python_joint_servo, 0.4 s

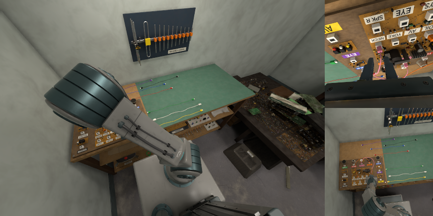R joints -64 31 -30 135 24 -10 23, 455 218 97, 54 3 -84, 9 99 9, 23. Torso joints 520. Base. Camera -7 122 745, 58 -23 -78, -37 -93 0
arm.servo_j([-1.115, 0.545, -0.524, 2.364, 0.424, -0.181, 0.400])
arm.gripper.move(0.023)
torso.move(0.520)
base.move(0.000, 0.000, 0.000)

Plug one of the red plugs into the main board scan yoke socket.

arm.servo_j([-0.740, 0.436, -0.320, 2.210, 0.433, 0.124, 0.413])
